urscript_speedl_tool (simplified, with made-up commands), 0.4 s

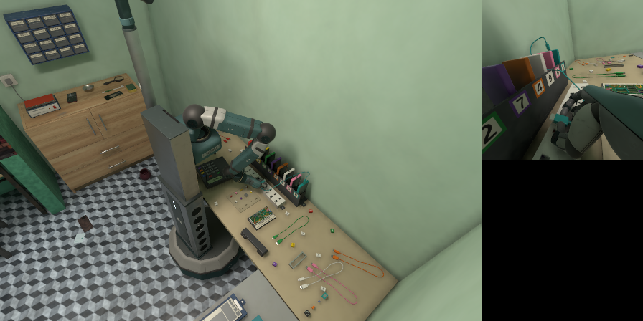R 153 1213 962, 61 62 49, 62 0 -79, 3, tips 18 34 106, 21 60 108, 6 45 63. Base. Camera 1249, 1 73 69, 100 -1 0

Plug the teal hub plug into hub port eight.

speedl(in_tool([0.013, 0.000, -0.010, 0.01, 0.02, 0.00]), a=5)
rq_move(255)
set_thumb([0.000, 0.000, 0.000])
set_index([0.000, 0.000, 0.000])
set_middle([0.000, 0.000, 0.000])
set_base([0.000, 0.000, 0.000])
